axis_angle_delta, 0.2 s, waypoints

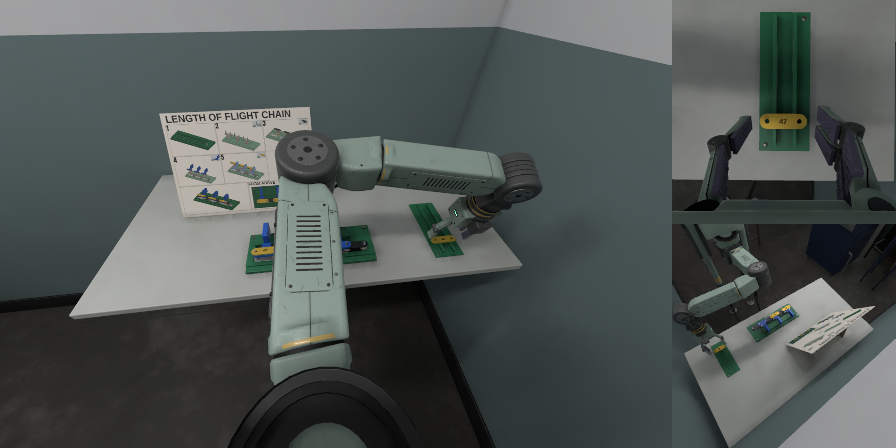R 657 -346 51, 36 2 -93, 5 -100 0, 80. Base. Camera 237 -7 529, 70 -6 -71, -8 -100 0

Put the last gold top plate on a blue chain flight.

position: 0.0 0.1 -1.1; rotation: -0.81 0.04 -0.58 0.1
base: 0.0 0.0 0.0
